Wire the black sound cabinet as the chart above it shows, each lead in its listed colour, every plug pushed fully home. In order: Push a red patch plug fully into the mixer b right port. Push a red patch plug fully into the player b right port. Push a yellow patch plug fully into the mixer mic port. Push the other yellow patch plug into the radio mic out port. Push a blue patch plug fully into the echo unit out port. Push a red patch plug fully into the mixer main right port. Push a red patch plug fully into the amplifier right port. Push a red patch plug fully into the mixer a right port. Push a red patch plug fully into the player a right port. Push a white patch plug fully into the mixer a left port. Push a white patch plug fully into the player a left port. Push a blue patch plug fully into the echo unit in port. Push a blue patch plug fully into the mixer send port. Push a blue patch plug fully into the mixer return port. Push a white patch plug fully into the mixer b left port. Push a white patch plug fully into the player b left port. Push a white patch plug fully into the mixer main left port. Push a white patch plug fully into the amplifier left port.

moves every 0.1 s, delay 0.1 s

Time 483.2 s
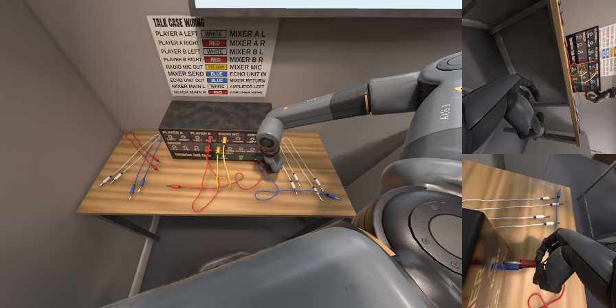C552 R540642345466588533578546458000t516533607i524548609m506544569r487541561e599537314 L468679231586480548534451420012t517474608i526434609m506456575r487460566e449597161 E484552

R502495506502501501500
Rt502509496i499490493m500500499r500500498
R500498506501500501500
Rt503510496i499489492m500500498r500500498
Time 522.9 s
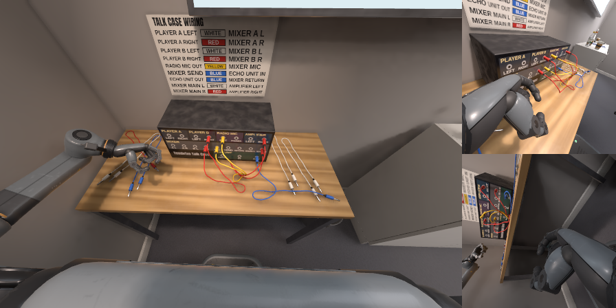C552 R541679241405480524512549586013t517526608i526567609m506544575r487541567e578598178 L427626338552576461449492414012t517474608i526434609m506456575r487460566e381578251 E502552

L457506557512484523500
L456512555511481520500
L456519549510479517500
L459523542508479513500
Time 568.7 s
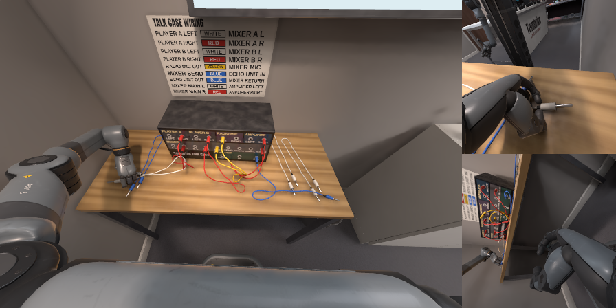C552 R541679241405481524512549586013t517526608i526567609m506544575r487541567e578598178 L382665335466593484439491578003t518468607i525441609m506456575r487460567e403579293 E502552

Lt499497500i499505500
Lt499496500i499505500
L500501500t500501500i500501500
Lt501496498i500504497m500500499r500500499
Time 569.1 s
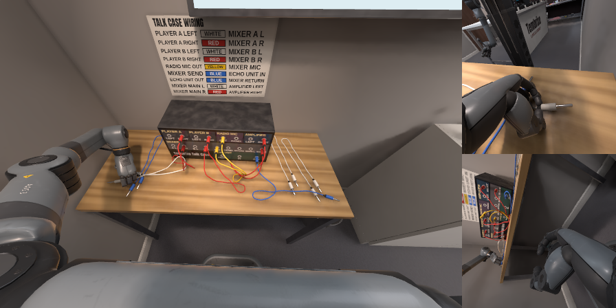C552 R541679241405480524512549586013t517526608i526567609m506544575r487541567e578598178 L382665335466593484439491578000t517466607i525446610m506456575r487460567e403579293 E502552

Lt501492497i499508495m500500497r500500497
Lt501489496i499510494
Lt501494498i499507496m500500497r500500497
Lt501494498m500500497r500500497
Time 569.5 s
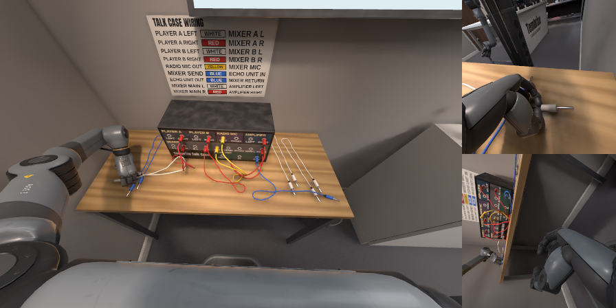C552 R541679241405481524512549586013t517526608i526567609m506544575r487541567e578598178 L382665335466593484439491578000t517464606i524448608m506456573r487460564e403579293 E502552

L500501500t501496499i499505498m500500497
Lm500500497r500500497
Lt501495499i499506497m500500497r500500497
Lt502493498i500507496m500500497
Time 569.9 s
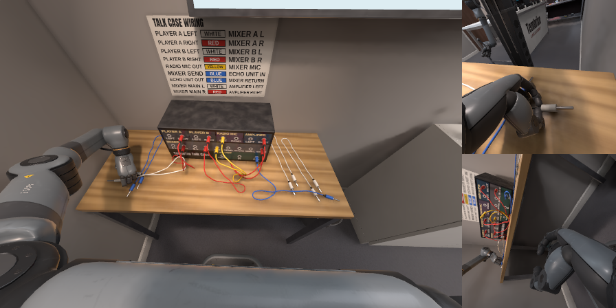C552 R541679241405480524512549586013t517526608i526567609m506544575r487541567e577598178 L382665335466593484439491578000t517464607i524448609m506456569r487460561e403579293 E502552

Lt502492497i500508495m500500497r500499497
Lt502491496i499509494m500500497
Lt502490495i499511493m500500497
Lt502489495m500499498r500499499
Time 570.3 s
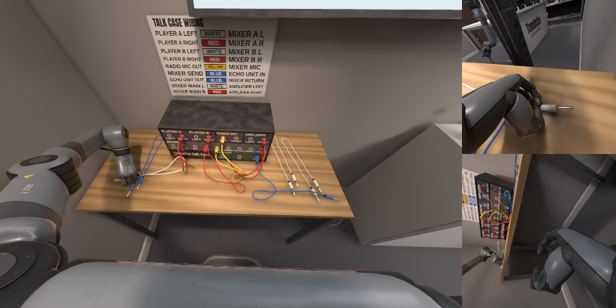C552 R541679241405480524512549586013t517526608i526567609m506544575r487541567e578598178 L382665335466593484439491578000t517464607i524448609m506456565r487459557e403579293 E502552

hold
Lr500499499
hold
L500498500
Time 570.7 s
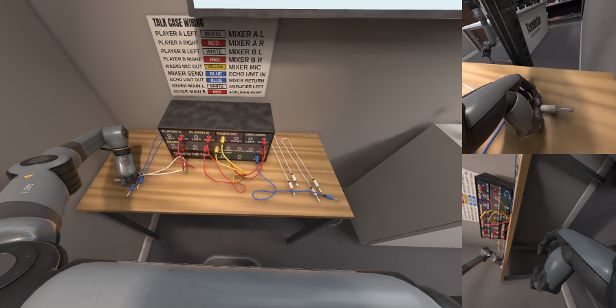C552 R541679241405480524512549586013t517526608i526567609m506544575r487541567e578598178 L382665335466593484439491578000t516463606i524449609m506455564r486457557e403579293 E502552

L500488500
L500477499499501500500t503491496i499509494
L502470491499508500500t503494498i500506497
L505471480500516500500t502497499i500504498r500500501
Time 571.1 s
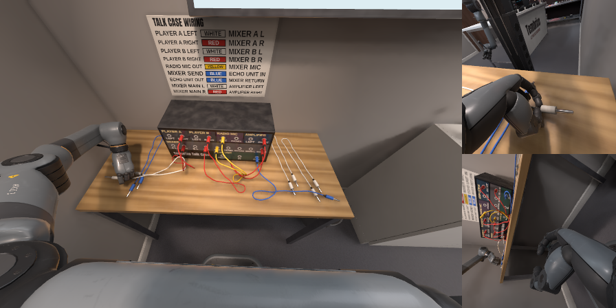C552 R541679241405481524512549586013t517526608i526567609m506544575r487541567e578598178 L382658335466593484440492580000t516463607i524449609m506455564r486457556e400576291 E502552

L507479467500520500500m500500502r500500502
L512488460499523500500t502496499m500501503r500501503
L521492461499524500500m500501503
L529492468499523499500m500501503r500501502
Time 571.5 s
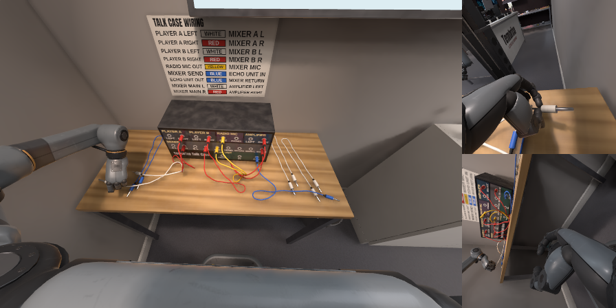C552 R541679241405480524512549586013t517526608i526567609m506544575r487541567e578598178 L386650321462592496468491594000t516464608i524449609m506456566r487458559e387563278 E502552

L536490475499523499500r500501502
L539488482499523500500m500500502
L541487489499524500500m500500502r500500502
L541486494500523499500
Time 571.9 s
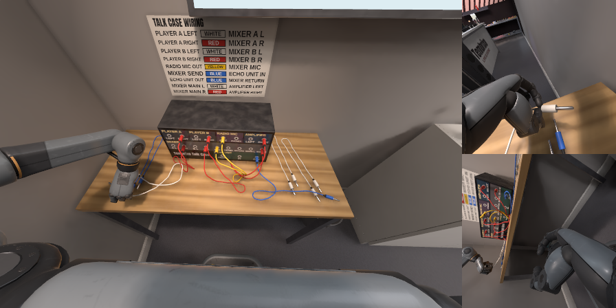C552 R541679241405480524512549586013t517526608i526567609m506544575r487541567e578598178 L402645312463593509503491600000t516464608i524449609m506456568r487459561e383557272 E502552

L537485500505521495500r500500501
L532484505509519491500
L527483509510518489500
L524483513509518488500
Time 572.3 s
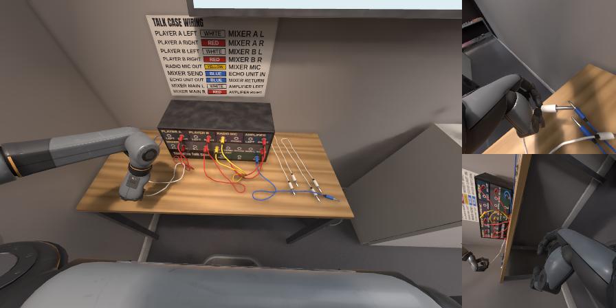C552 R541679241405480524512549586013t517526608i526567609m506544575r487541567e578598178 L419638314480593530535478591000t516464608i524449609m506456570r487459562e383552271 E502552

L522483517508518487500
L521482520508518487500
L519483522507518486500
L518484524506518485500m500500499r500500499
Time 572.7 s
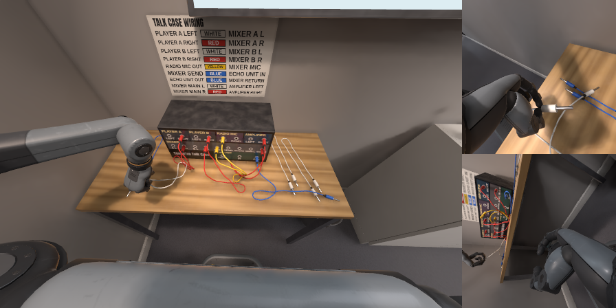C552 R541679241405480524512549586013t517526608i526567609m506544575r487541567e578598178 L429630322508590543552460576000t516464608i524449609m506456570r487459562e381547267 E502552

L515488527505518485500m500500498
L513494529505518485500
L508505528504518485500
L503516524503517486500m500500501
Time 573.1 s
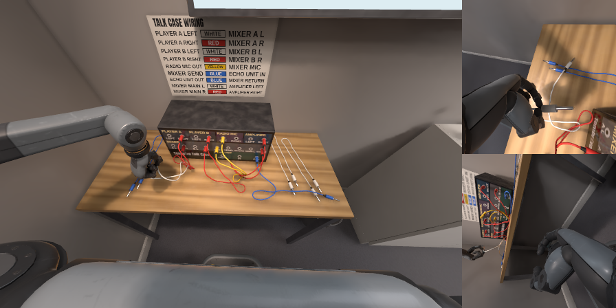C552 R541679241405480524512549586013t517526608i526567609m506544575r487541567e578598178 L436628334539582542559443557000t516464608i524449609m506456568r487459561e381546266 E502552

L500521517501515487500
L499523511501512489500t502494498i500505497
L499522507501507493500t502494497i500506496
L499520505500504497500t502493497m500500499
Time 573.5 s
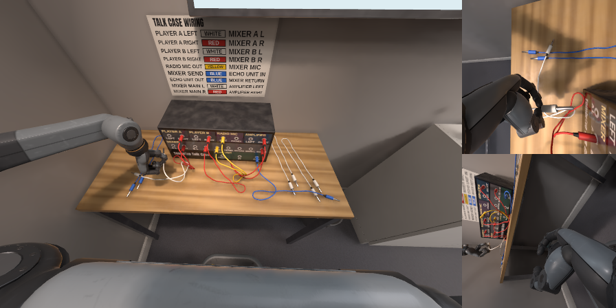C552 R541679241405481524512549586013t517526608i526567609m506544575r487541567e578598178 L437636340558574535558433546000t516464608i524449609m506456569r487459561e381551267 E502552

L500512502i499507496r500500499
L500504501t502492496i499508495m500500498r500499498
L500500500t502494497i500506496m500500497
Lt502495498i500505497r500499498
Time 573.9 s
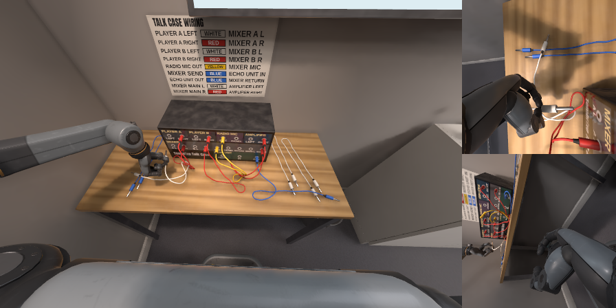C552 R541679241405481524512549586013t517526608i526567609m506544575r487541567e578598178 L437640341559574534558433545000t516464608i524449609m506456567r487458559e381553268 E502552

Lr500500499
L501501504m500499500
L503503507499501500500
L504504510499502500500
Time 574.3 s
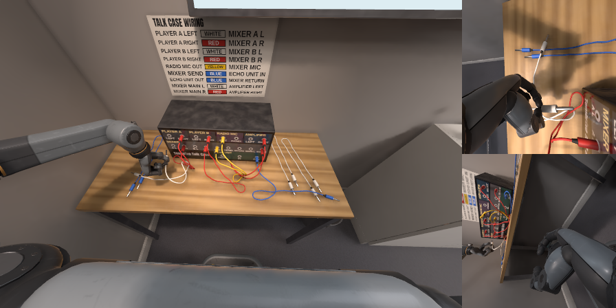C552 R541679241405481524512549586013t517526608i526567609m506544575r487541567e578598178 L437640342559574533559433545000t516464608i524449609m506456566r487458558e382554269 E502552

L504504511499502500500
L504505511498502500500
L504505511
L504504510499501501500
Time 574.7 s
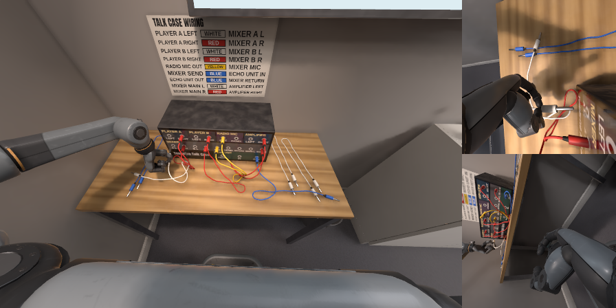C552 R541679241405481524512549586013t517526608i526567609m506544575r487541567e578598178 L439642346560574530560434545000t516464608i524449609m506455566r487458558e383557273 E502552

L503503509e505502510
L502502505
hold
hold
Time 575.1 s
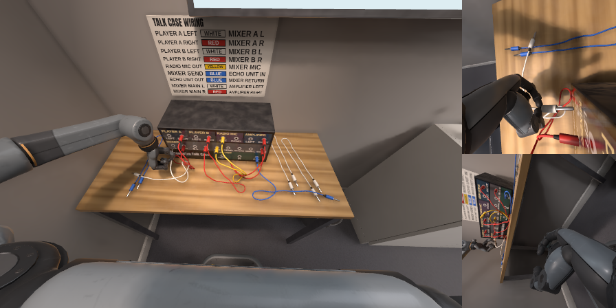C552 R541679241405481524512549586013t517526608i526567609m506544575r487541567e578598178 L440643349560575529561435545000t516464608i524449609m506455566r487458558e385559276 E502552

Lt502494497i500506496m500500499r500499499
hold
L501499502
L501498505t502495498i500505497m500500499
L501498506
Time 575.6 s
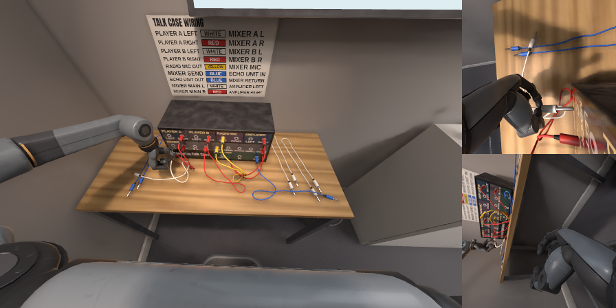C552 R541679241405481524512549586013t517526608i526567609m506544575r487541567e578598178 L440643349559575529561434545000t516464608i524449609m506455565r486457558e386559277 E502552

L500499505m500500501r500501501
L499499503
L499499502
L498497502501500500500t502494497i500506496m500500499r500500499
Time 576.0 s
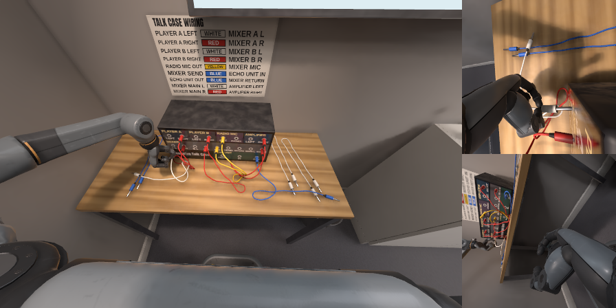C552 R541679241405481524512549586013t517526608i526567609m506544575r487541567e578598178 L440643351559575529561435545000t516464608i524449609m506455565r487458558e386559278 E502552

L497495501501499499500
L496494500
L496494500501499500500t502493497m500500499r500499499
L496495501501499500500t502494497
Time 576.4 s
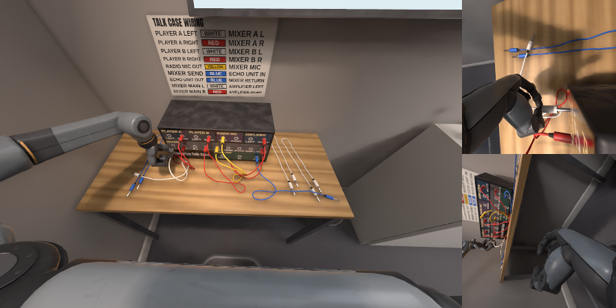C552 R541679241405481524512549586013t517526608i526567609m506544575r487541567e578598178 L438641352560574530560434545000t516464608i524449609m506455564r487458557e385558277 E502552

L497495501501499500500
L498496501501499500500
L499498500
hold
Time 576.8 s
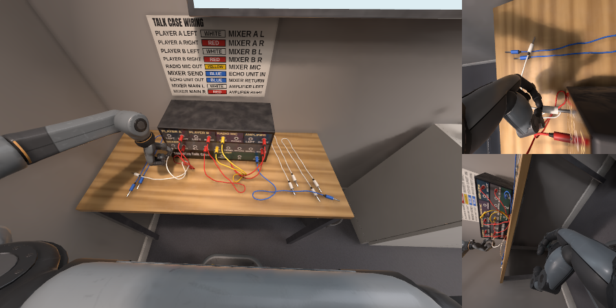C552 R541679241405481524512549586013t517526608i526567609m506544575r487541567e578598178 L437639352559574532559433545000t516464608i524449609m506455564r486457557e385557276 E502552

Lt502492496i499507496
L500500501t503491496i500508495
L500500504t503489495i499509494
L500499509t503488494i499510493
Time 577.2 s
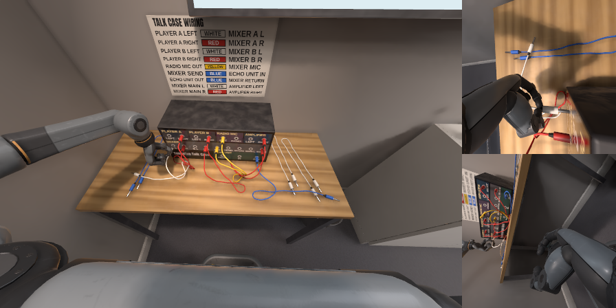C552 R541679241405481524512549586013t517526608i526567609m506544575r487541567e578598178 L437639352559574532559433545000t516464608i524449609m506455564r486457557e385557276 E502552

L500499512t503487493i499512492
L501499513
L501499512
L500499511
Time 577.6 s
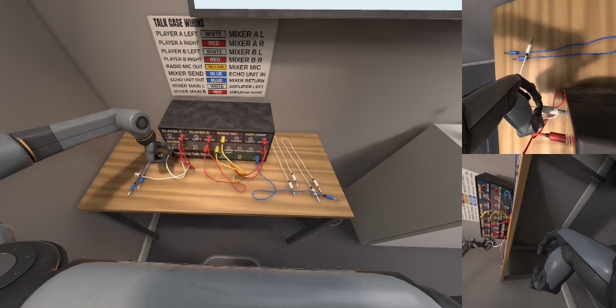C552 R541679241405480524512549586013t517526608i526567609m506544575r487541567e578598179 L437639355559574531559433545000t515463608i524449609m506455564r486457557e386559279 E502552

L500498513
L500498514
L500499514
hold
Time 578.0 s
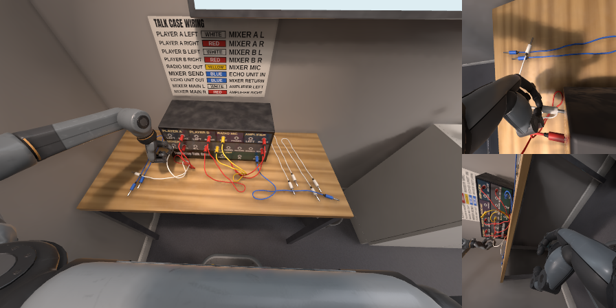C552 R541679241405480524512549586013t517526608i526567609m506544575r487541567e578598180 L437639356559574531559434546000t515463608i524448609m506455564r486457557e387559280 E502552

L501499513502499500500
L501498513
L500498512
hold
